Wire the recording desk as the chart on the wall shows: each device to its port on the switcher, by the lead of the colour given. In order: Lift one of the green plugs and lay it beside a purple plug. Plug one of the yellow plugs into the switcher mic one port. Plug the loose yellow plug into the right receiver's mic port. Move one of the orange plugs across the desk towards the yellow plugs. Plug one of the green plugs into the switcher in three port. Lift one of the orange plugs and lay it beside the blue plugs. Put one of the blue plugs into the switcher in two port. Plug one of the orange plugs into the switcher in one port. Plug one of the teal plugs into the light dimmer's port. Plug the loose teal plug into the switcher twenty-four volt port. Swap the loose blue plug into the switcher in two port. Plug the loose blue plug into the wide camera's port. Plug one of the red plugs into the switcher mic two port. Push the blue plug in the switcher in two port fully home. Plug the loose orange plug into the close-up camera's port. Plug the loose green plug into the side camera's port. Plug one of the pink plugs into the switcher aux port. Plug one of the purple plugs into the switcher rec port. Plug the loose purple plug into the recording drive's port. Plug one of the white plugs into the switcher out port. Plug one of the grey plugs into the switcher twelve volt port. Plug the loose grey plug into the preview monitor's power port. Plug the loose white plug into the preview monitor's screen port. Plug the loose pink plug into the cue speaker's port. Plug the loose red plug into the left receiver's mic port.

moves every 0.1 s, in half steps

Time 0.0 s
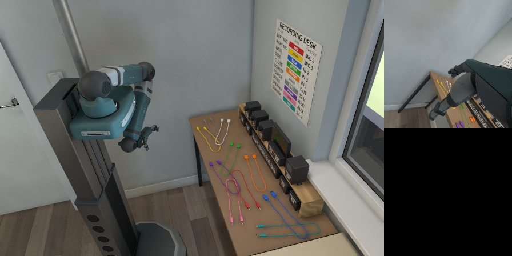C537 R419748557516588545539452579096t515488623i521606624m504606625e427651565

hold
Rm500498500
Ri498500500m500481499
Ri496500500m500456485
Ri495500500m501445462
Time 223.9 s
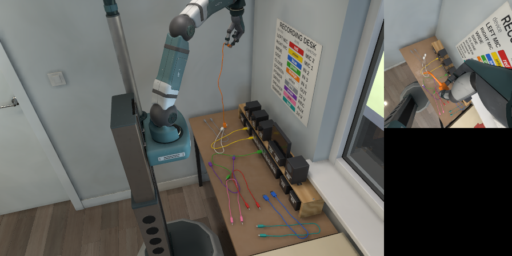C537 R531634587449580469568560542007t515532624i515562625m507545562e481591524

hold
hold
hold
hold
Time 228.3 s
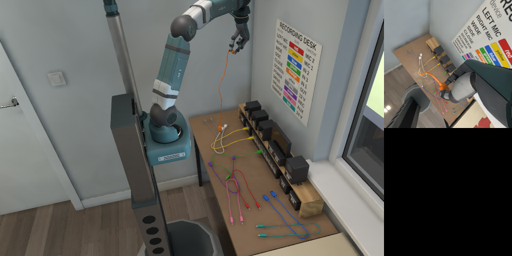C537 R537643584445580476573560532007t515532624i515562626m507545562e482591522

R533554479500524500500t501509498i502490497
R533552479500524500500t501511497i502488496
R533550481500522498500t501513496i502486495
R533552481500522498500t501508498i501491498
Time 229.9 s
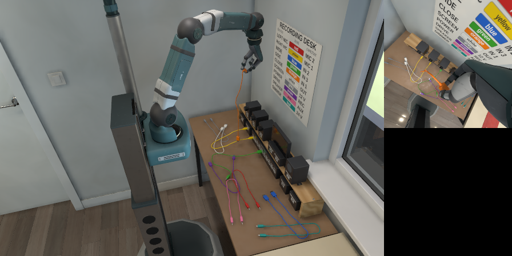C537 R550664577440580495580560507007t515532624i515562626m507545562e488593521

R491518496
R480538489
R471548485500498500500
R463548483
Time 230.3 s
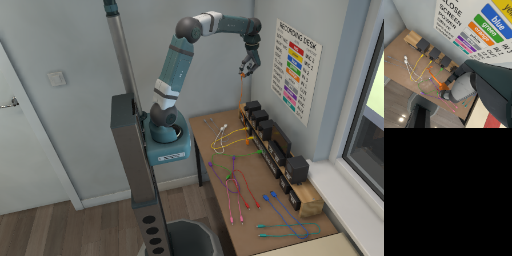C537 R546670575440580494579560508007t515532624i515562626m507545562e486591520

R451548479500498500500
R443546473500496500500t501509498i502490497
R435544469500494500500t501508498i502491497
R431542470500494500500t501510497i502489496
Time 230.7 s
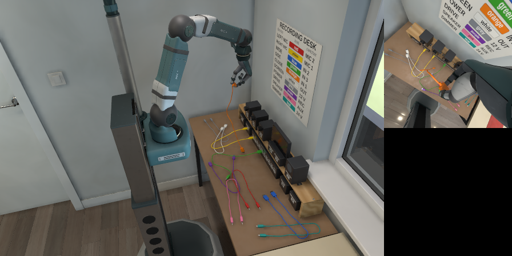C537 R535681570440580492579560510007t515532624i516562626m507545562e480588516

R428546474500494500500t501512497i502488496
R428552476500492500500t501514496i502486496
R427558479500490500500t501509498i501492498
R428564484500488500500i501491497
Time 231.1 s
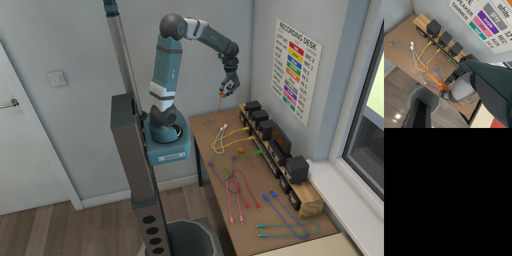C537 R519692565441580489579560515007t515532624i516562626m507545562e473585512

R433572487502486498500t501511497i501488496
R446582486505482495500t502513496i502487496
R475590482508478490500t502515495i502485495
R505592479514476485500t502517494i503484494
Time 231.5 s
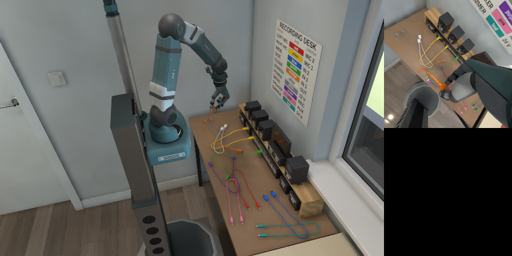C537 R509709561446583484578556527006t515532624i516562625m507545562e473586514

R532590474515476479500t502518494i503482493
R549584472516476475500
R556580471514476472500
R558580472511476470500
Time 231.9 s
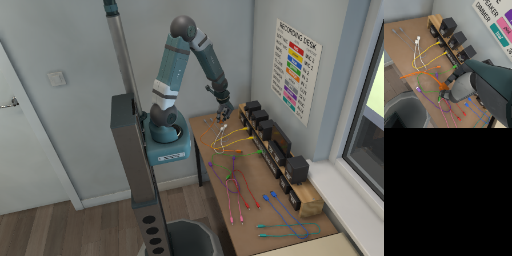C537 R517727556463592485579540546006t515532624i516561625m507545562e484591520

R560580472509476467500
R558578472507478467500
R557576474506478466500
R555576473502478466500
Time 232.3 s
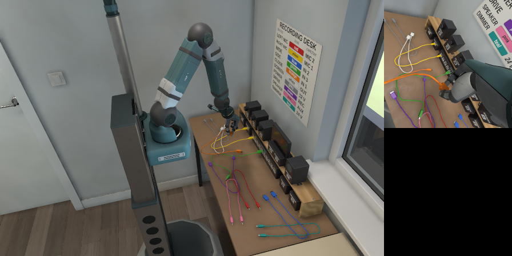C537 R530744551487598485577519561006t515532624i516561625m507545562e499601526

R556578471499480467500
R556578471497482467500
R551578466496488470500
R548578461496494474500
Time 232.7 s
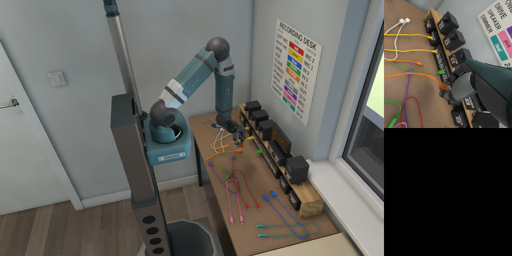C537 R541760546511598484571504570006t515532624i516561625m507545562e516619530

R541576454498502483500
R536574449498508491500
R533572446499512496500
R531570445500516498500
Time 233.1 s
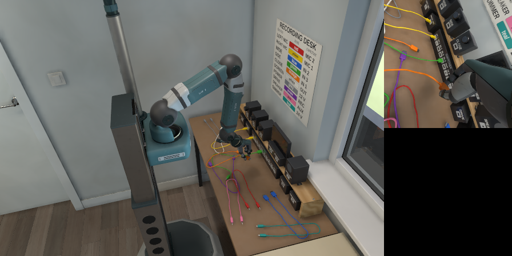C537 R549776536518597481574500567006t515532624i516561625m507545562e528637526

R529568445500516498500
R529568445500516500500
R529568445500516500500
R526564446500516500500
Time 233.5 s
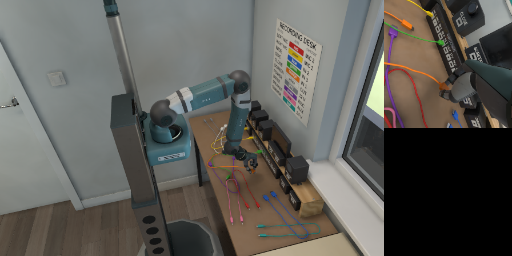C537 R555791525515597479582499558006t515532624i516561625m507545562e535652519

R525552450500514498500
R525540452500514498500
R522528456500512500500
R519522459500510500500t502516495i502485495
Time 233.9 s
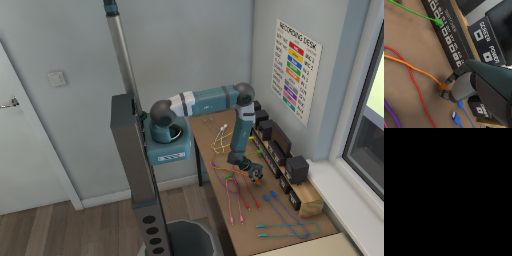C537 R560800515513597478587499549006t515532624i516561625m507545562e538661511

R515516469500508500500t502510497i501490497
R509512477500506500500t502508498i501492498
R505506487
hold
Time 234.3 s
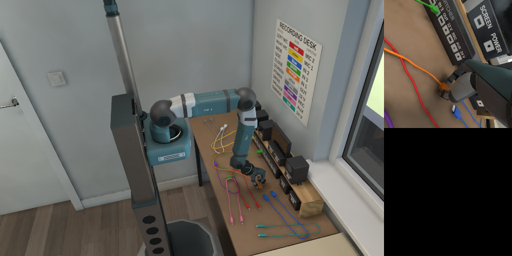C537 R562803510512597477589499545007t516532624i516562625m507545562e539663507

R500500498t501510497i501491497
Rt501509498
hold
Ri501492498
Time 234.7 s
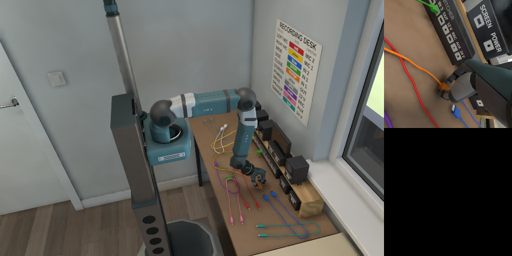C537 R562803510512597477589499545007t516531625i515562625m507545562e539663507

hold
hold
Rt500504499i500496499
Rt500499500i500500499
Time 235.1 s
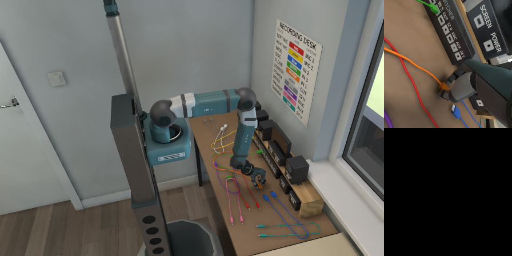C537 R562803510512597477589499545007t516532625i515562626m507545562e539663507

Rt500497500i500502500
Rt500495500i500504500
Rt500494500i500505500m500499503
Ri500503500m500499504
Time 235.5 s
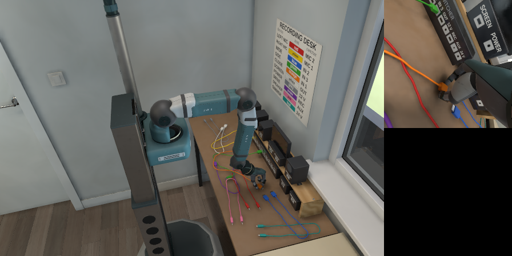C537 R562803510512597477589499545013t515527625i515566625m507544563e539663507

Rm499500507
Rt500498500i500501500m499501507
R500490500t500497500i500502500m500501504
R500474498500500500500i500501500m500500502
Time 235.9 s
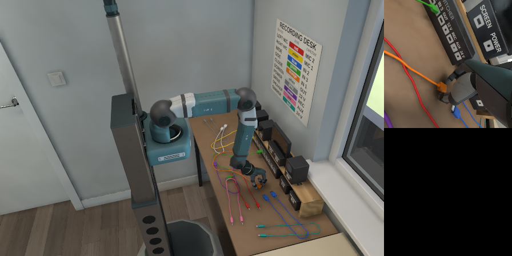C537 R562802510512597477589499545018t515524625i515569625m506544570e539663507

R502462490500502500500t500499500m500500502
R505458479500506500500t500501500
R505466479m500500502
R503484488m500500502
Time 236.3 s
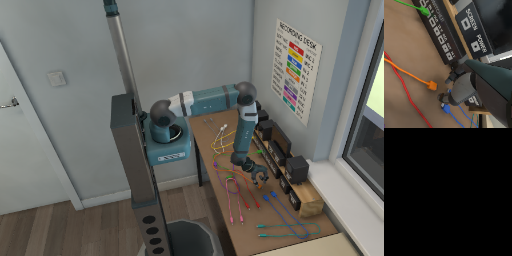C537 R563794507512597477590499543019t515523625i515569625m506544572e538655504

hold
Rm500500501
hold
hold
hold
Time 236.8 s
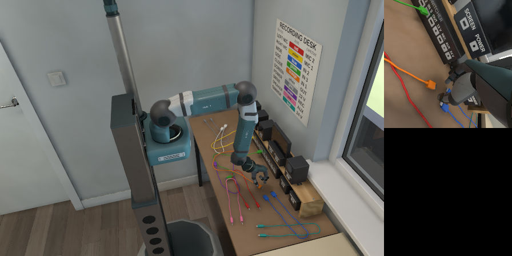C537 R563794506512596477591499542018t515524625i515569625m506544574e538654504

R520488486495496497500
R540478470487492493500
R552480458481488492500
R554494459479486491500
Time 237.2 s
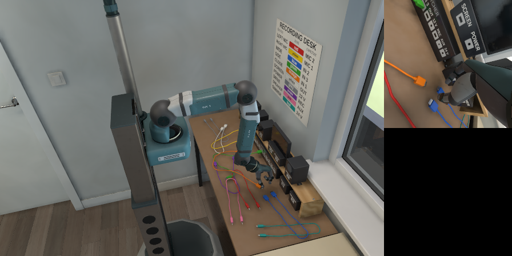C537 R570791501517594470588499547018t515524625i515569625m506544574e538652500

R543512475
R523526491
R507522497498498500500
hold
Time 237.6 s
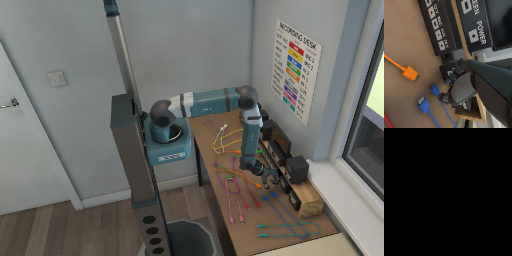C537 R576794498521591465586500551018t515524625i515569625m506544574e539656498

R500500500500500500500
hold
hold
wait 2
R503516495506508501500t500503499i500497499
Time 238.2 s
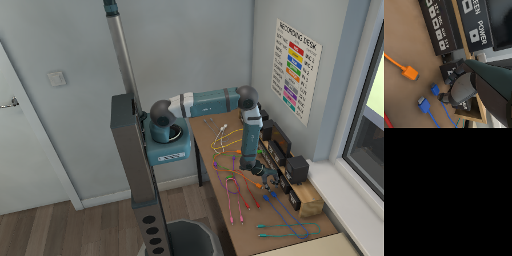C537 R576794498521591465586500551018t515524625i515569625m506544574e539657498

R508530490509514504500t501509498i501492498m500500499
R508534490509512504500t500504499i500497499m500499500
R506528493505508503500t501508499i501493499m500500498
R503522497503504503500t501512497i501489497m500500497
